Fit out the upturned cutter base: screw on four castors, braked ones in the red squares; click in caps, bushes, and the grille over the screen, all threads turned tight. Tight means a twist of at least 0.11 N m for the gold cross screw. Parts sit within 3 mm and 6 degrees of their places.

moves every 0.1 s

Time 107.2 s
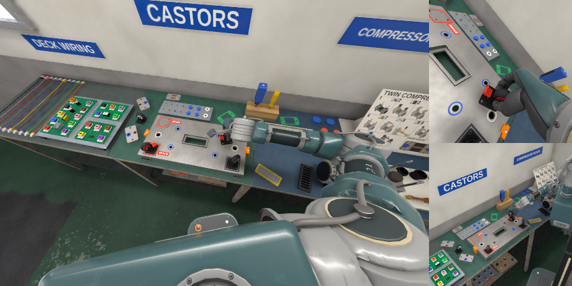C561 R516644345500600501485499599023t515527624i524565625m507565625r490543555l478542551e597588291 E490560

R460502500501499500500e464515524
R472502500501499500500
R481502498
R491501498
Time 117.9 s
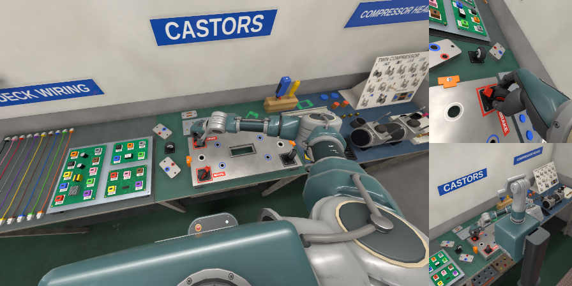C560 R480657352499600501418498557024t515526624i524565626m506566625r490543555l478541551e576587312 E490560

Rt500499500i500501500m500501500
Rt500499500i500502500m500502500
Rt500499500i500502500m500502500
Rt500498500i500503500m500503500
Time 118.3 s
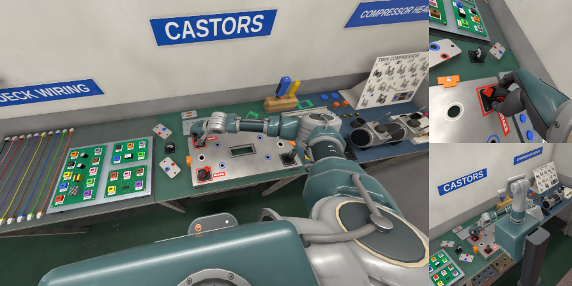C560 R480658351499600501418498557029t515524624i524568626m507568625r490543555l478542551e576587312 E490560

Rt500492500i500508500m500508500r500498504l500499503
Ri500508500
Rt500495500m500505500r500498507l501498506
Rl501499504
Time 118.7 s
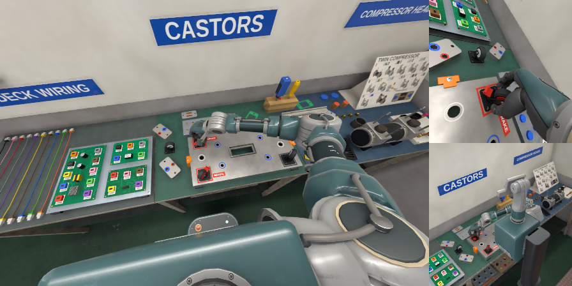C560 R480658351499600501418498557044t515517624i524576626m507576625r490541562l478539556e576587312 E490560

Rl500500503
Rr500500502l500500502
Rr500500502
Rt500501500r500500502
Rr500500502l501500501
Rr499500502
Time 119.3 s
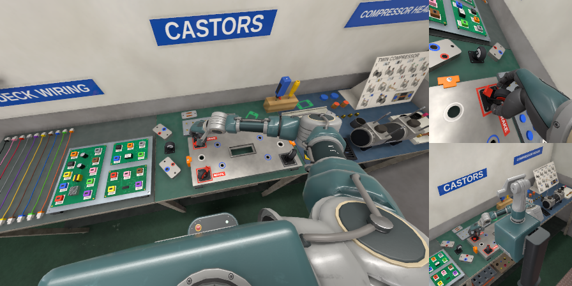C560 R480658352499600501418498557044t515517624i524576626m507576625r490540565l479539559e576587312 E490560

hold
hold
hold
R500497499t500498500i500502500m500502500
R500493499r500499501
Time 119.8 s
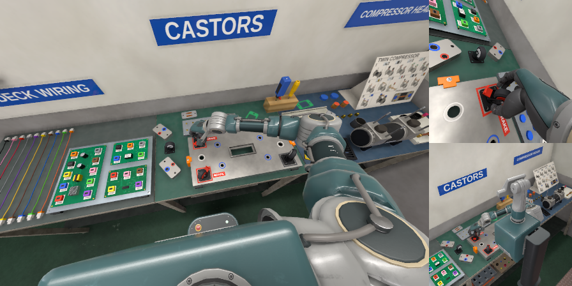C560 R480657351499600501418498557044t515517625i524577626m507576625r490540566l479539559e576587312 E490560

R500485499
R499477499r501500500
R498470499
R496467499500501500500
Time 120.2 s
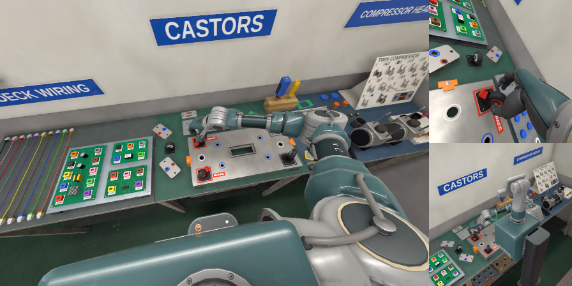C560 R480651352499600501418498557047t515516624i524578626m507578625r490540567l479539559e578583313 E490560

R490471498500505500500r500500499
R483478497500508499500e488496508
R473488495500512499500e477504510
R466496495500516499500e467513509
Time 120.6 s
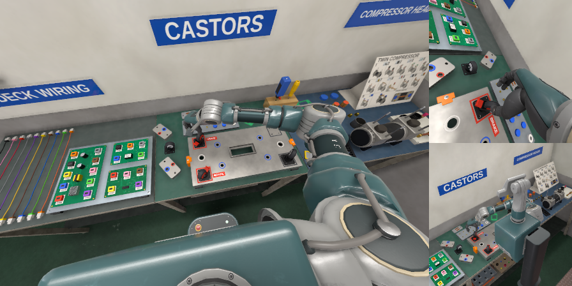C560 R474640351499600502424498565047t515516624i524578626m507578625r490540566l479539559e573581316 E490560

R462504494500519500500e460519507
R461507494500520500500
R461510494500520500500
R462513494500520500500
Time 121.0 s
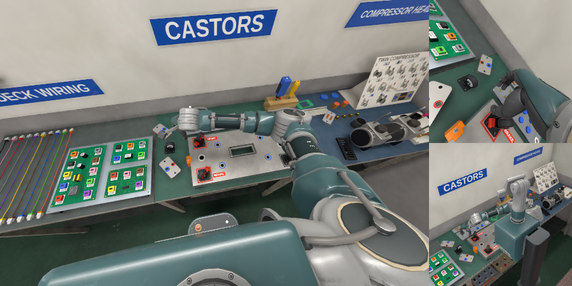C560 R458642349499600501445499583047t515516624i524578626m507578625r490540566l479539559e556590318 E490560

R463516495500520500500
R465518495500520499500e450515494
R468517495500518499500e453511493
R473515495500515500500
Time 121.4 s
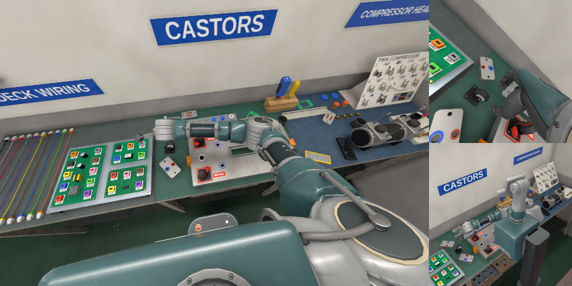C560 R445649347500600500470500595047t515516624i524578626m507578625r490540566l479539559e536596316 E490560

R480511496500511500500
R487507497501507500500
R494503498501503500500
hold
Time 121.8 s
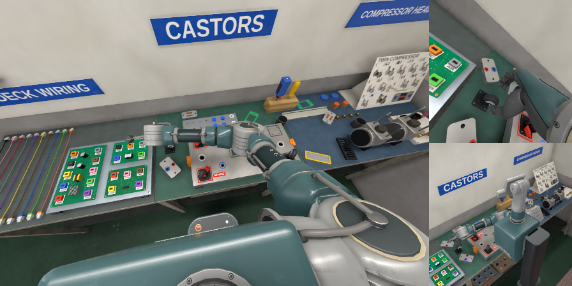C560 R439652346500600500481500598047t515516624i524578626m507578625r490540566l479539559e527598313 E490560

hold
R500500499500500500500
hold
R499503500
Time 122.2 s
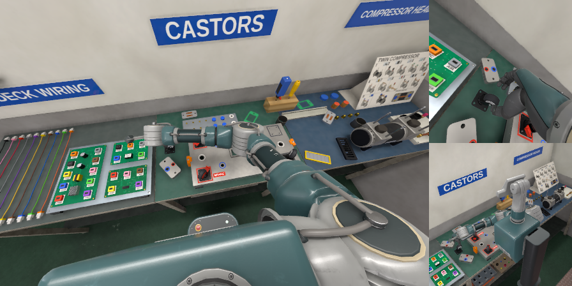C560 R439653346500600500481500598047t515516625i524578626m507578625r490540566l479539559e527598313 E490560

R499507500500501500500
R500514499
R500520499
R499525499
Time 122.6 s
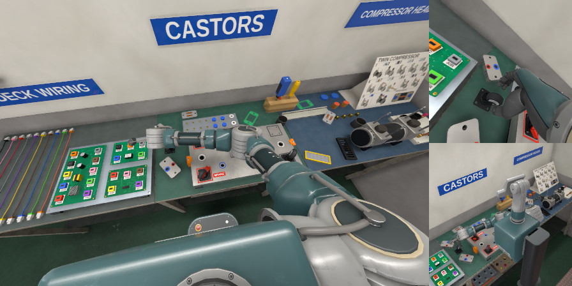C560 R439659346500600500482500598047t515516624i524578626m507578625r490540566l479539559e527601311 E490560

R499525499
R500522498e495504496
R500516499e496502497
R500509500
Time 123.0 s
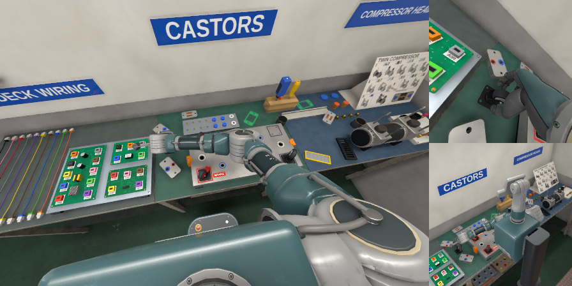C560 R438667346500600500482500598047t515516624i524578626m507578625r490540566l479539559e525603309 E490560

R500505499500501500500
hold
hold
hold
Rt500506500i500493500m500494500
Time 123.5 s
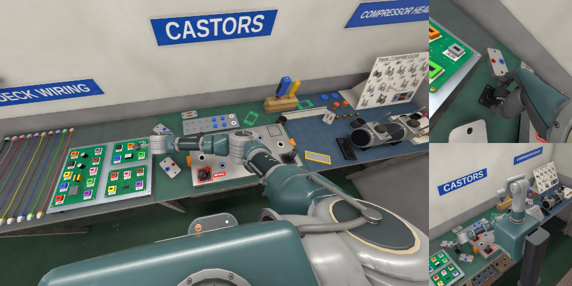C560 R439669346500600500483500599047t515516624i524578626m507578625r490540566l479539559e525604308 E490560

Rt500511500i500488500m500489500
Rt500512500i500486500m500488500
Rt500511500i500490500m500488500
Rt500504500i500497499m500494500
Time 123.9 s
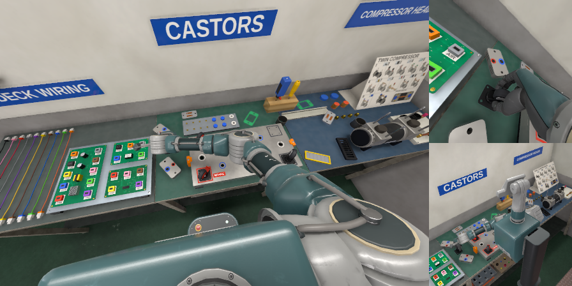C560 R438668346500600500483500599026t515525625i525566627m507566627r490540566l479539559e525604308 E490560

Rt500509497i499493498m499496498r500500499
Rt502521493i498489496m499492495r500500497l500500498
Rt503529489i497485495m499488494
Rr500500497l501500497
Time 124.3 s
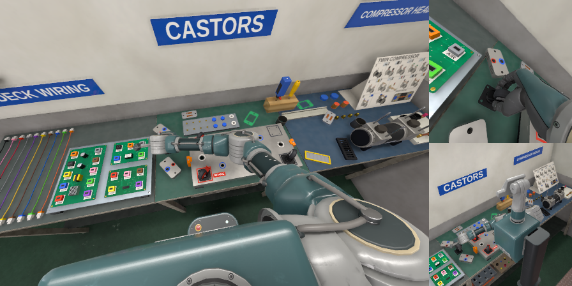C560 R439669346500600500483500598023t515527624i524565626m506565625r491540563l479539557e525604308 E490560

Rt503529490i498484495m499486495r500500497
Rt503528490i498483495l501500498
Rr500500497l500500498
hold
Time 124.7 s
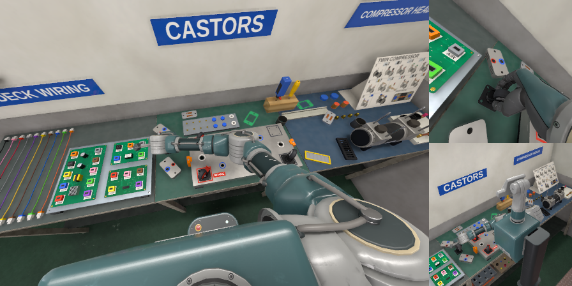C560 R439669346500600500483500598023t515527624i524564626m506565625r491540560l479540554e525604308 E490560

R500498499m500487494r499500497l500500498
R500496499
R500489499r500501498l500501498
R499481500
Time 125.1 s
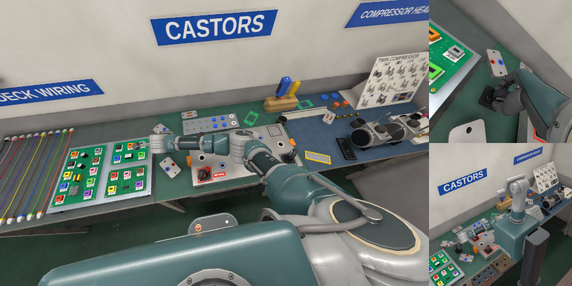C560 R439666346500600500483500599023t515526624i524564626m506565625r490540558l479540552e525603308 E490560

R501473500
R505466500r499501499l500501499
R513462502e517487513
R522462503e525486514
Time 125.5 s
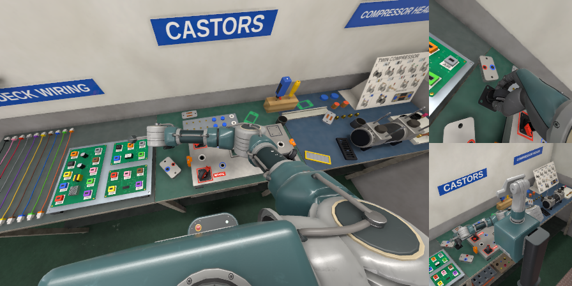C560 R441654346500600500483500598023t515526624i524564626m506565625r490541557l478541551e529600312 E490560

R533465505r500502499e534486513
R542469505e542487510
R548474506e547488507
R551479507e550489503
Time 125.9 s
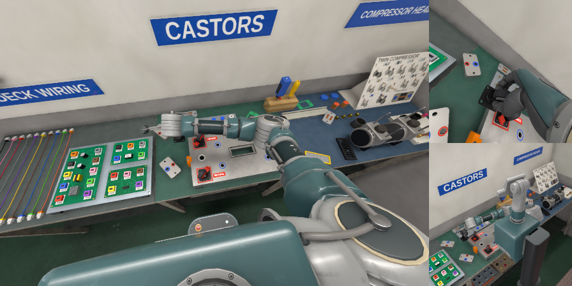C560 R457642349500600501483499599023t515526624i524564626m506565625r490543556l478541551e545594317 E490560

R552486508e551490499
R554492508e552490494
R555497508e553490489
R556499508e552489486
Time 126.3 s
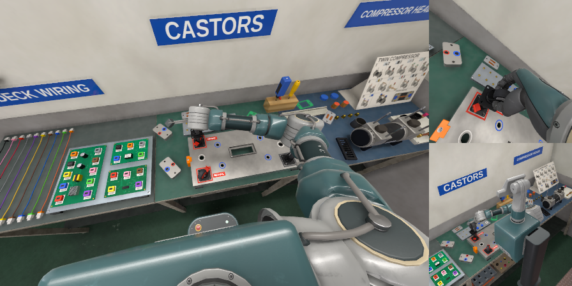C560 R479638353500600501483499598023t515526624i524564626m506565625r490543556l478541551e566590314 E490560

R556501508e551488483
R556501508e549486480
R555503508e546485477
R555505508e544484475
